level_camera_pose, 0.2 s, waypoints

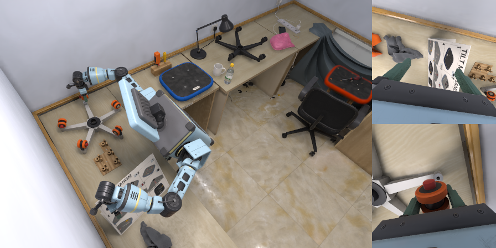R -687 1470 1315, -1 100 0, -49 0 87, 58. L -274 1252 399, 0 100 0, -61 0 79, 110. Base. Camera 2333, 6 80 60, 100 -7 0
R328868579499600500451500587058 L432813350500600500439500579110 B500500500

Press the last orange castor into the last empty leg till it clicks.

R327870578499600500450500587048 B499500500
